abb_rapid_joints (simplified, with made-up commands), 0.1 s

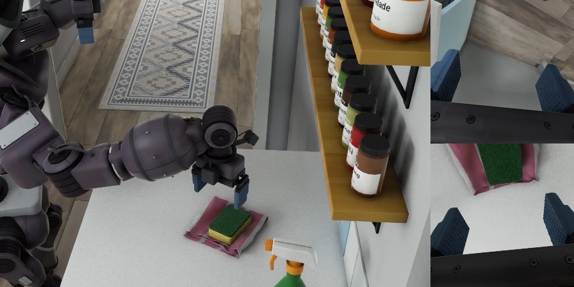R joints 104 98 -38 60 -93 111 -54, 715 -659 145, 2 0 -100, 71 -71 2, 94. L joints 157 41 -55 111 -52 106 -64, 456 -52 269, 0 0 -100, 0 100 0, 94. Torso joints 56. Camera 501 -1605 990, 17 79 -59, 98 -20 1
T_ROB_R: MoveAbsJ [103.5,98.3,-38.5,60.2,-93.1,111.1,-54.4], v10, fine, tool0;
T_ROB_R: g_MoveTo 93.6;
T_ROB_L: MoveAbsJ [157.0,40.5,-55.5,110.8,-52.0,105.9,-64.2], v10, fine, tool0;
T_ROB_L: g_MoveTo 94.0;
Set_torso [56.4];

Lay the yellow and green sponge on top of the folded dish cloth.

Stop;
